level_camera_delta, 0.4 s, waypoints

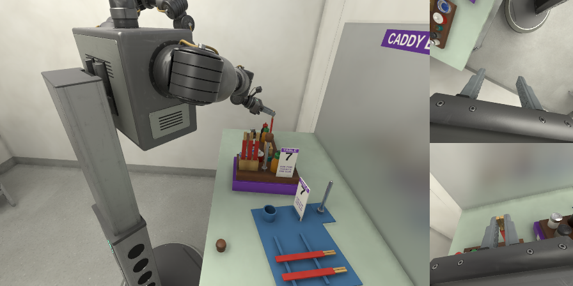R 303 416 1002, 91 41 -8, -9 0 -100, 12. L -136 222 1041, 0 100 0, -97 0 -22, 60. Base. Camera 1507, 0 51 86, 100 0 0

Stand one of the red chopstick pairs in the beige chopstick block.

R502509500500500500488 L502501501500500500500 B500500500
